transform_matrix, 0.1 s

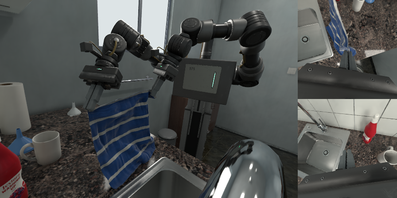R 837 -199 256, 65 14 -74, 21 -98 -1, 2. L 591 -123 256, 32 -32 -89, -70 -71 0, 2. Camera 1088 99 396, -86 -41 -29, -45 89 7
right matrix: 0.730 0.206 0.652 0.837 0.149 -0.979 0.142 -0.199 0.667 -0.006 -0.745 0.256; gripper: 0.002
left matrix: 0.634 -0.702 0.325 0.591 -0.627 -0.712 -0.317 -0.123 0.454 -0.003 -0.891 0.256; gripper: 0.002

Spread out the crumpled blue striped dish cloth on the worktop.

right matrix: 0.738 0.206 0.643 0.838 0.151 -0.979 0.139 -0.214 0.658 -0.005 -0.753 0.246; gripper: 0.000
left matrix: 0.612 -0.721 0.326 0.590 -0.636 -0.693 -0.340 -0.137 0.471 0.001 -0.882 0.247; gripper: 0.000
